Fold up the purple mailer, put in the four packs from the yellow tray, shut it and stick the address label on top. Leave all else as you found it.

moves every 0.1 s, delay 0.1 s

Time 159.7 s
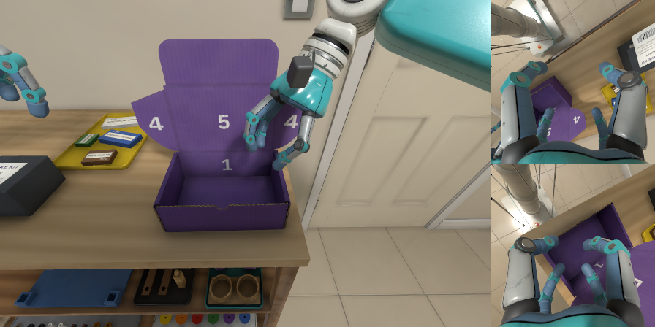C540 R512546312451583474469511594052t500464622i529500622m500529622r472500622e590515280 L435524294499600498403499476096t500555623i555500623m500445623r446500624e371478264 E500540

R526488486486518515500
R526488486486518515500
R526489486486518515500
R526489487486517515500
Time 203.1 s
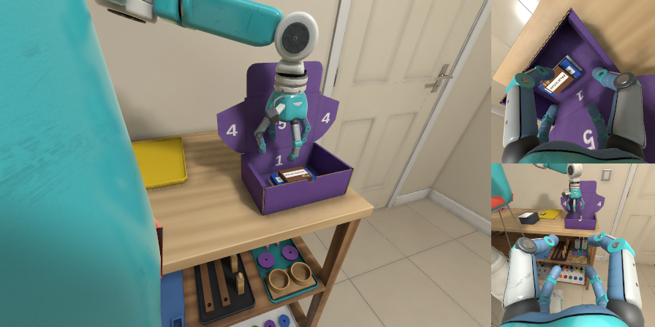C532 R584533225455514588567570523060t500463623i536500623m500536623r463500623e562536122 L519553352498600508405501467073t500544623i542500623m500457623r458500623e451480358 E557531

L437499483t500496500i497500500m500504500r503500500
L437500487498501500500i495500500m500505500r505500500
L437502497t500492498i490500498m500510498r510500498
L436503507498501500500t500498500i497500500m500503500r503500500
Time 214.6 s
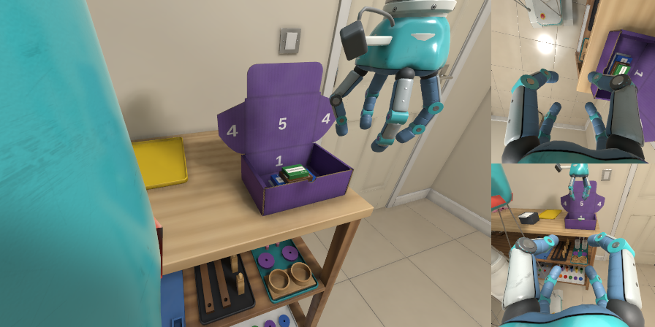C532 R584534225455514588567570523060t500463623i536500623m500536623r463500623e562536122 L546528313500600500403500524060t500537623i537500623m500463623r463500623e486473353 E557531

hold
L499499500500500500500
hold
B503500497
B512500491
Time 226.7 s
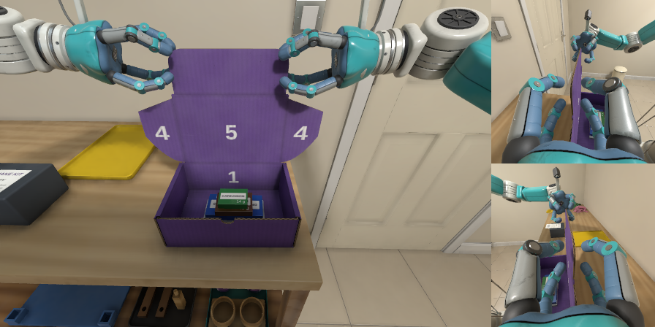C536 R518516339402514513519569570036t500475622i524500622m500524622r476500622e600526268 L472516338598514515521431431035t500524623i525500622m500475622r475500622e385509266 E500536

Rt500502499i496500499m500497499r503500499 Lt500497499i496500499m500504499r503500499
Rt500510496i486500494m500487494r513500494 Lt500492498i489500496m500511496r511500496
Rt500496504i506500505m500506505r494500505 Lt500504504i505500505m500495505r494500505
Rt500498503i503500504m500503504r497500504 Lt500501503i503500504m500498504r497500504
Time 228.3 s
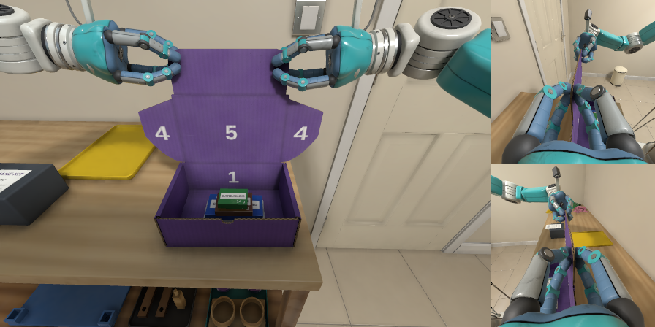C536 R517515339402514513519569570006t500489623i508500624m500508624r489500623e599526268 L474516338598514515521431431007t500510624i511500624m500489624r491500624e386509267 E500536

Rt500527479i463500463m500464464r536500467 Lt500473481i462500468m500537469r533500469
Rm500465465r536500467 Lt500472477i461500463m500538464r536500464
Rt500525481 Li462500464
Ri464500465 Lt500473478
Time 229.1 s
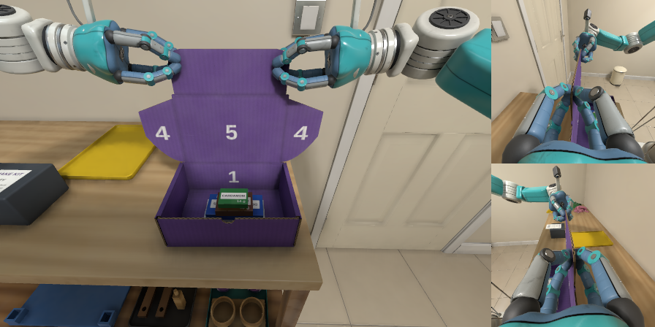C536 R516515339402514513519569570001t500492622i506500623m500506623r491500622e599526268 L474516338598515514520431431000t500506622i508500623m500492623r492500623e386509267 E500536

R501499490516500497500 L499499491516500503500
R501500487522500495500t500522484i466500469m500467469r533500471 L499500487522500505500e491504489
R501502485526499494500t500524481i464500464m500465465r535500467 L499501486526500506500e490504487
R501504484530499493500 L499504485530501508500
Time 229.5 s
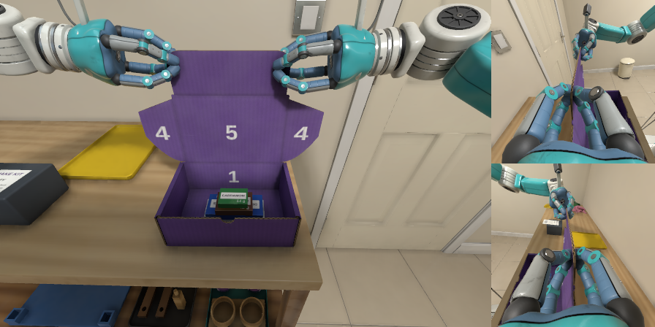C536 R516515336402516516522553582000t500493622i506500623m500506623r491500622e601527266 L474516335597516517523447418000t500506622i508500623m500492623r492500623e384510265 E500536

R501506483533498491500 L499506484534502509500
R501509483536497489500 L499508484536502511500
R501512484539497488500 L499510484538502512500
R501514485540496487500 L499512486540503513500
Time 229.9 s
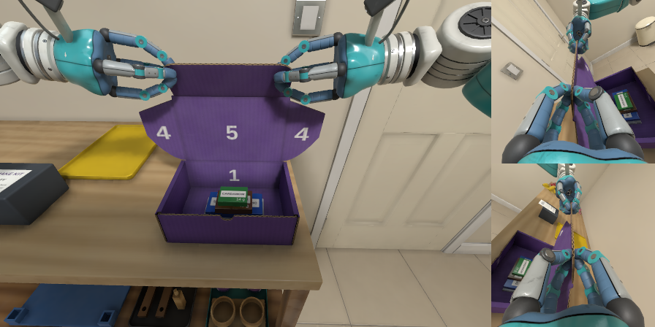C536 R516518329404519521522505597000t500493622i506500623m500506623r491500622e603531259 L474519328596519522523495403000t500506622i508500623m500492623r493500623e381514258 E500536

R501516487540495485500 L500514488541504514500e497510485
R501518489540495484500 L500514490540505515500t499473477m499536465
R501519491539495483500 L500515492539505516500i463500464m499535465
R500518494536495483500 L500514495536505516500t499472476m499535466
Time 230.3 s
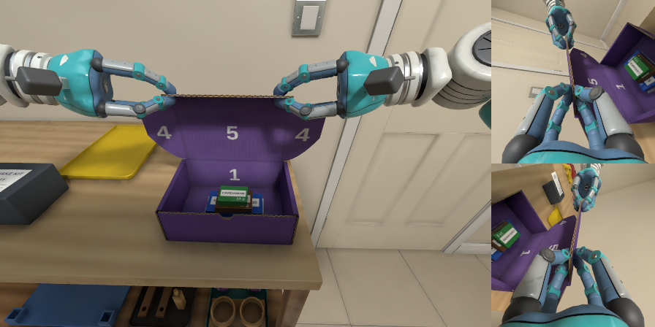C536 R516524324406521528512445582001t500491622i507500623m500506623r491500623e606535252 L474525323593522529513555418000t500507623i508500623m500493623r492500623e380519250 E500536

R500518497533495483500 L500512498533504516500t499471476m499535466
R500517498530495484500r537500465 L500511500530504515500t499470476i463500465m498535467
R500516499526495484500 L500509501526504514500t499470475m498534467r537500464
R500514500521496486500t500528478 L499508501521504513500t499469475m498534468
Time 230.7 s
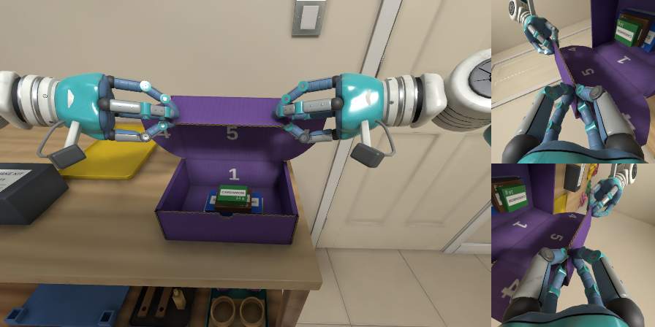C536 R516530323409523534494411545003t500490623i507500623m500506622r489500624e608536248 L474532322590524535493589455002t500509624i508500623m500493622r490500624e382524246 E500536

R500511501514497488500t500523484i469500474m500472476r531500475 L499505501515502510500t499475482i469500476m498528478r531500475
R500505499498500495500t500509495i488500493m500489493r513500493 L499498499499499502500t500490495i488500493m499511494r513500493
R501497496481503503500t500500499i501500500m500501500r500500499 L500490497481497494500t500500499i501500500m500499501r500500499
R501491497469505509500t500498499i502500500m500502500r498500499 L499484499469495489500t500502499i502500500m500498500r499500499e492485509
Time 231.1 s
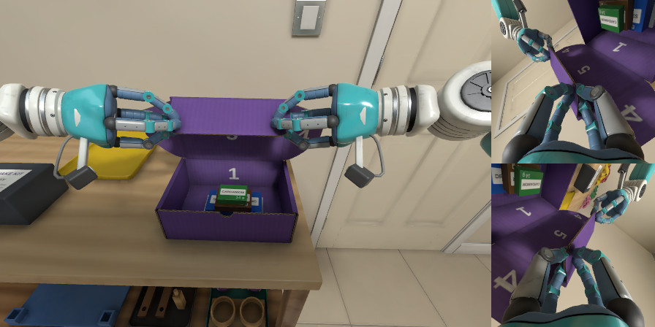C536 R516532323410524536486405528004t500488624i507500623m500506622r488500624e608536248 L474534322590525536485595472003t500510625i508500623m500494622r489500625e382525245 E500536

R500486501462506513500t500500499i501500500m500501500r500500499 L499481502463493486500t500499499i501500500m500499500r501500499
R499484504459506514500t500499500i501500500m500501500r499500500 L499480504460493485500t500500499i501500500m500499500r500500499
R499484505459506514500t500496501i505500500m500505500r496500500 L499481504460494485500t500503500i504500500m500495500r497500500
R501486505463505513500t500492500i512500499m500513500r492500500 L499484504464495487500t500511499i511500500m500486500r490500499
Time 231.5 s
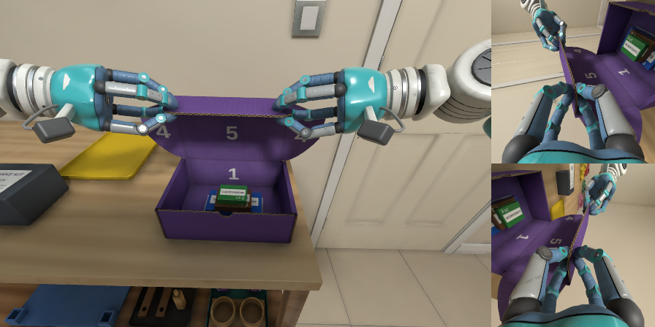C536 R517527323407523530506431572008t500487623i510500623m500509623r487500624e607535251 L474527322592524531507568427006t500512624i510500624m500492623r487500625e380520249 E500536

R503488504468504511500t500497500i509500499m500509500r497500499 L497487504469496489500t500505499i503500500m500494501r497500499
R509491502479502507500t500493500i513500499m500513500r493500500 L491491503479498492500t500509499i509500500m500489501r491500498
R517494501489501504500t500497500i505500501m500505501r497500500 L483495502490499496500t500502500i504500500m500496501r497500499
R525497500t500493500i505500501m500506501r493500500 L475498500496500499500t500506500i509500500m500492500r493500500
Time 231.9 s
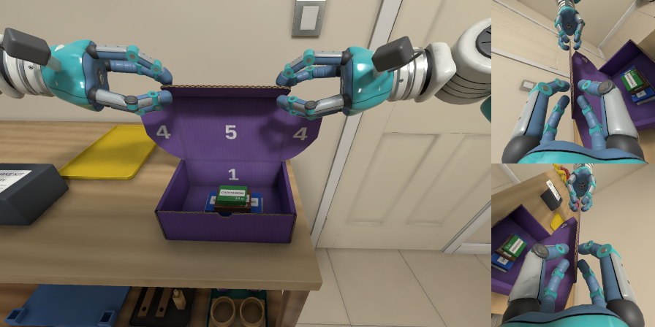C536 R518522325405521525519472594024t500482623i520500622m500519623r482500623e606533254 L472522324594521526520527406023t500519623i516500624m500483623r482500624e379517252 E500536

R531498500t500496500 L469498499r496500500
R538496502500500500500m500502500 L461496501
R543494504501499499500 L457495504502501500500e488493489
R537495505508495496500 L464495505508505503500
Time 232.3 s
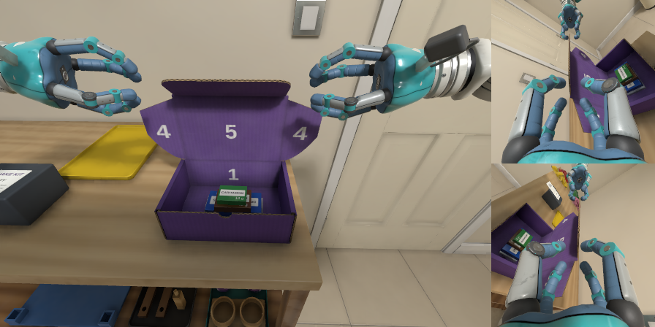C536 R532521326405520524519477595035t500476623i524500623m500524623r476500623e612532250 L458521325594521525520523405035t500525623i524500624m500476623r476500623e375515247 E500536

R525497505515490494500t500499500i501500500m500501500 L474497505515510506500m500499500r499500500
R513499504520486492500 L487499505520513508500
R504500503522485491500i501500500m500501500r499500500 L496501503522515509500t500501500i501500500m500499500r499500500
R501501503522485491500 L499501502522515510500
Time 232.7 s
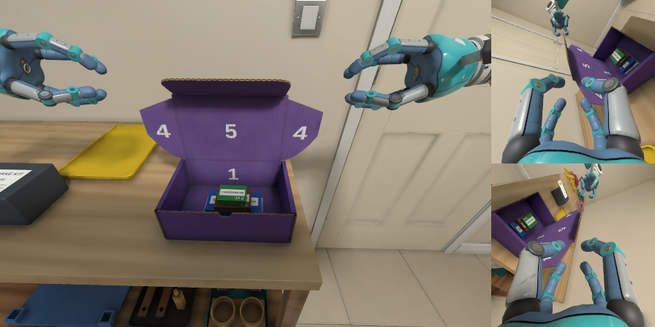C536 R544520328404525516504457590037t500475623i525500623m500525623r475500623e616527253 L447520327596524517505543410037t500525623i525500624m500475623r475500623e374513249 E500536

R500501502522485491500t500499500i501500500m500501500 L500500502522515510500m500499500r499500500
R500501502522485490500 L501501502522515510500
R500501502522485490500i501500500r499500500 L500501503522515510500i501500500r499500500
R500500502522484490500 L500500502522515509500
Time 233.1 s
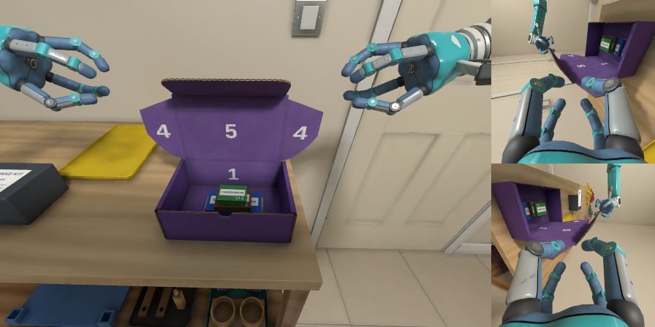C536 R544521329406535504477431568039t500474623i526500623m500526623r474500623e614523260 L446521328594535505478569431038t500526623i526500624m500474623r474500623e378511256 E500536

R500500502522484491500t500499500i501500500m500501500 L500500502523515509500t500501500m500499500r499500500
R500500502522485491500 L500501502523515510500e502490510
R500501502523485491500r499500500 L500500501522515510500i501500500
R501500501523485491500 L500500501522514510500
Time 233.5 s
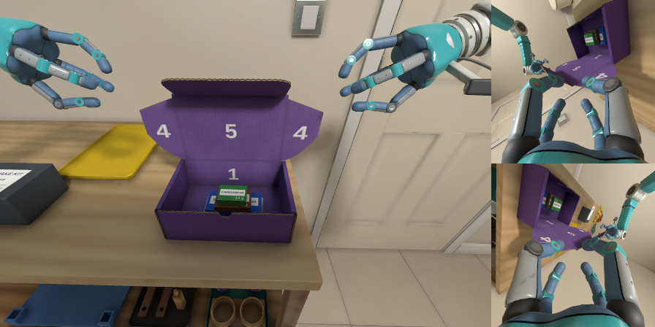C536 R544522330412548497454418534040t500473623i526500623m500527623r473500623e613518266 L446522329588548498454582466040t500527623i526500624m500473623r473500623e380508261 E500536

R500500501522485490500t500499500i501500500m500501500 L500501501522515509500t500501500m500499500r499500500
R500500501522485490500 L500500502522515509500
R500500502522485491500r499500500 L500500502522515510500
R500501502522485491500 L500500501523515510500
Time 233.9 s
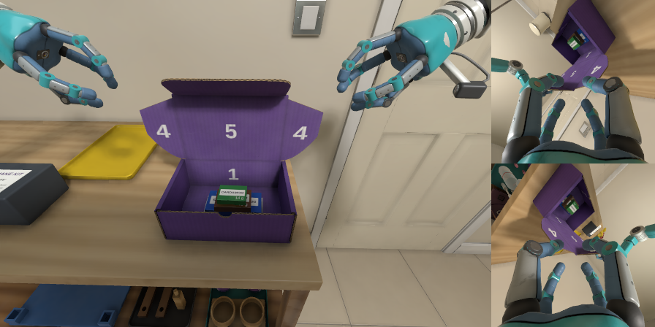C536 R545523331421561496439421493042t500472623i527500624m500527623r473500623e613514270 L446523330579561497439579506041t500527623i527500624m500473623r473500623e381505264 E500536

R500501501522485491500i501500500m500501500 L500501501522515509500t500501500i501500500m500499500r499500500
R500501500522485491500 L500501501522515509500
R500500501522485491500t500499500r499500500 L501501501522514509500
R498502501522485491500 L502502501522514509500
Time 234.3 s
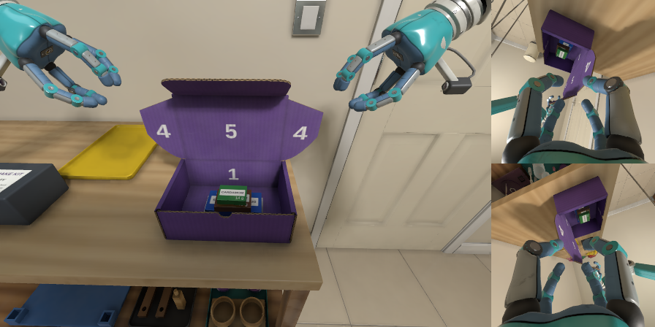C536 R545525332431572502435439454043t500472623i528500624m500528623r472500624e614512271 L445525331569572503435561546043t500528623i528500624m500472623r472500623e381504265 E500536

R496505501520487492500 L503505501520513509500
R493509501512492495500 L507509501512508505500
R491511501505497498500 L509511501504503502500
R494507501 L507507500
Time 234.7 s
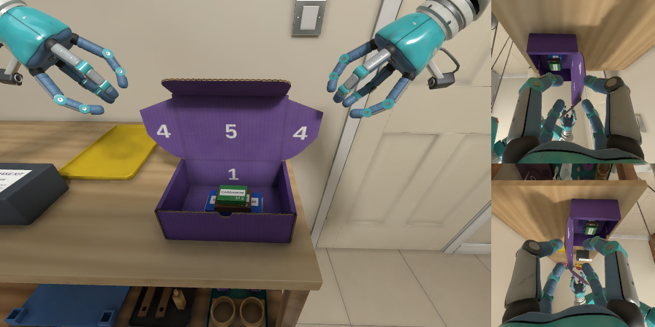C536 R543528334438578511441463429044t500471623i528500624m500528624r471500624e614512271 L447528332562578511440537571043t500528623i528500624m500472623r472500623e380504265 E500536

hold
hold
hold
hold
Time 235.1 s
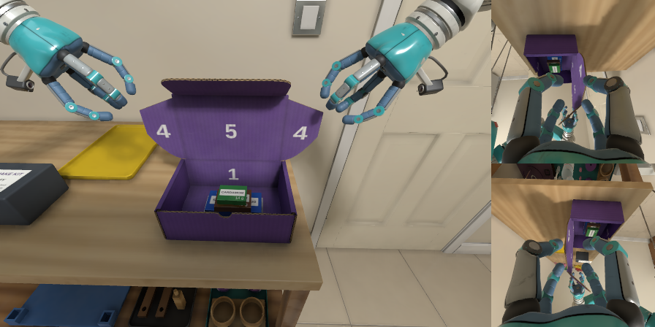C536 R542530334438578511441464428044t500471623i528500624m500528624r471500624e613513271 L449530333561578511440536571043t500528623i528500624m500472623r472500623e381505265 E500536

hold
R494506503499499500500t500502500i499500500m500498500r502500500 L505506505499501500500t500498500i499500500m500502500r502500500
R488512507498499500500t500504500i497500500m500496500r504500500 L510513510498502500500t500496500i497500500m500504500r504500500
R486514510497499500500t500505499i493500498m500494498r506500498 L513515512498502500500t500495498i493500497m500506498r506500498
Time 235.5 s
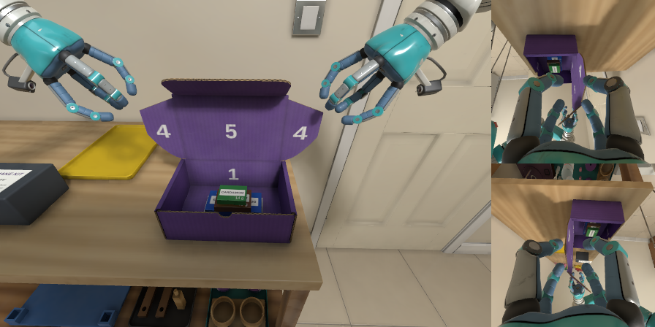C536 R541531335438578510441463428044t500471623i528500624m500528623r471500624e612513272 L450531334562578511441537571043t500528623i528500624m500472623r472500623e383506266 E500536

R486514509497499499500t500503500i496500500m500497500r504500500 L512514512498502500500t500497500i496500500m500503500r503500500
R488511507t500504498i494500498m500494498r506500498 L510512509498502500500t500497499i495500499m500504499r504500499
R491508505499500500500t500501500i501500500m500501500r499500500 L508508506t500494498i492500497m500509497r508500497
R496504502i501500500m500500501r500500501 L505504503499501500500t500500501i501500500m500500501r500500501
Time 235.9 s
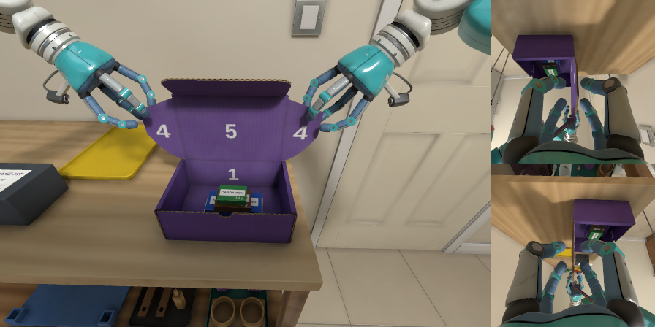C536 R535537339439579507442461428034t500476623i523500623m500523623r477500623e605513275 L455538339562578506443540572034t500524623i523500623m500476623r476500623e390507271 E500536

Rt500499501m500502501r498500501 Lt500502501m500498501r498500501
R500499499500500500500
Rt500504500i497500500m500496500r504500500 Lt500497500i498500501m500503500r502500500
Rt500505500i496500500m500495500r505500500 Lt500495500m500505500r504500500
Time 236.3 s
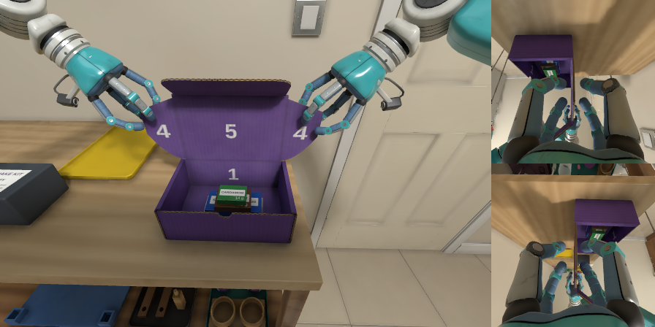C536 R534539340439579506442460429034t500476623i524500623m500524623r476500623e604514276 L456539340562578504444541572033t500524623i523500623m500477623r477500623e392507273 E500536

Rt500505500m500495500r505500500 Lt500495500i496500500
Rt500505500i496500500m500495500r506500500 Lt500495500i495500500m500505500r504500500
Rt500505500i496500500m500495500r506500500 Lt500495500i495500500m500505500r504500500
Rt500505500i496500500m500495500r506500500 Lt500495500i495500500m500505500r504500500
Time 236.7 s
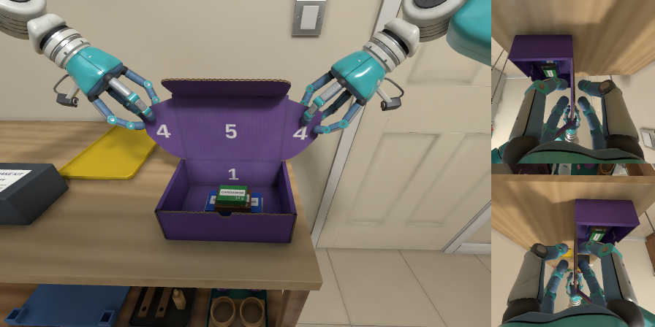C536 R534539340439579506442460429024t500482623i520500623m500519623r481500623e603514276 L456539340562578504444540572023t500518623i519500623m500482623r481500623e392507273 E500536

Rt500505500i496500500m500494500r506500500 Lt500495500i495500500m500505500r504500500
Rt500505500i496500500m500494500r506500500 Lt500495500i495500500m500505500r504500500
Rt500505500i496500500m500494499r506500499 Lt500495500i495500500m500505500r504500500
Rt500505500i496500500m500499499r506500499 Lt500495500i495500500m500505500r505500500
